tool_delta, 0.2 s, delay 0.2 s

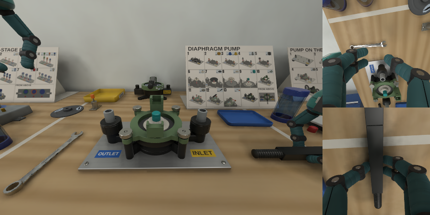R 340 194 182, 0 100 0, 2 0 -100, 18, tips 0 -17 145, 12 18 146, -12 17 146. L -297 9 230, 1 100 1, 19 -1 98, 28, tips 0 23 145, 12 -23 147, -12 -23 147. Base. Head 0 25. Camera 216, 0 42 91, 100 0 0

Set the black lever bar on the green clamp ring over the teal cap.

R498499408500500485485t500514494i500490497m500488496 L500500500500500500501t500499500i500500500m500500500 B500500500 E501500
